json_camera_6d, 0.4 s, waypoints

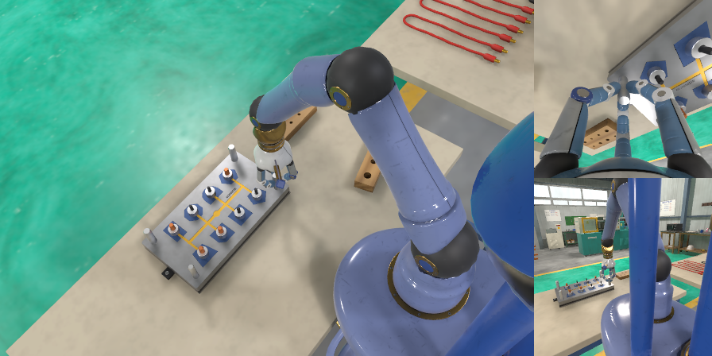R 23 2 1235, 9 54 84, -94 -23 25, 12, tips 0 -12 146, 12 7 147, -13 8 146. Base. Camera 1965, -10 -54 -84
{"arm": {"position": [0.023, 0.002, 1.235], "rotation": [-0.332, 0.809, -0.485, -0.939, -0.234, 0.253], "gripper": 0.012, "thumb": [0.000, -0.012, 0.146], "index": [0.012, 0.007, 0.147], "middle": [-0.013, 0.008, 0.146]}, "base": [0.000, 0.000, 0.000]}

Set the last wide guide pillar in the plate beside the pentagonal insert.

{"arm": {"position": [0.024, 0.003, 1.236], "rotation": [-0.332, 0.809, -0.485, -0.939, -0.234, 0.253], "gripper": 0.015, "thumb": [0.000, -0.014, 0.146], "index": [0.014, 0.008, 0.147], "middle": [-0.015, 0.009, 0.147]}, "base": [0.000, 0.000, 0.000]}
